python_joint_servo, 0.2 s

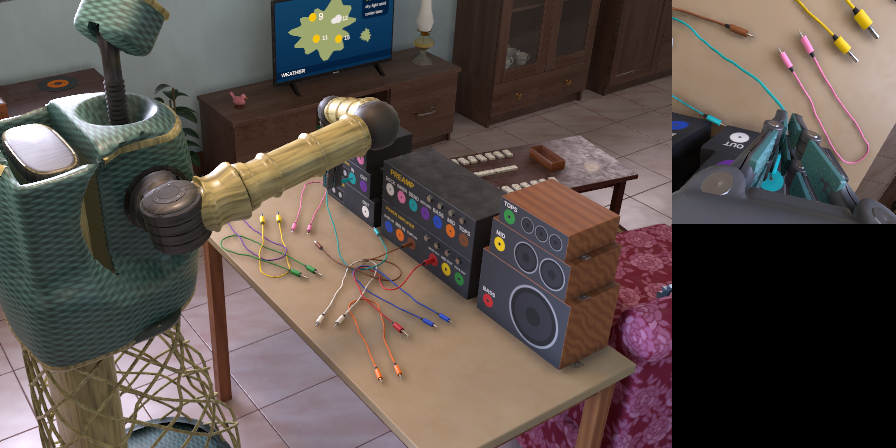R joints 101 4 67 82 105 70 -104, 752 195 133, 0 0 -100, 6 100 0, 5. Torso joints 649. Base. Camera -526 -1670 1350, 49 70 -52, 83 -56 1
arm.servo_j([1.764, 0.075, 1.161, 1.432, 1.833, 1.219, -1.814])
arm.gripper.move(0.005)
torso.move(0.649)
base.move(0.000, 0.000, 0.000)

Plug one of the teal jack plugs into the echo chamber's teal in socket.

arm.servo_j([1.761, 0.072, 1.162, 1.417, 1.834, 1.221, -1.825])
arm.gripper.move(0.000)
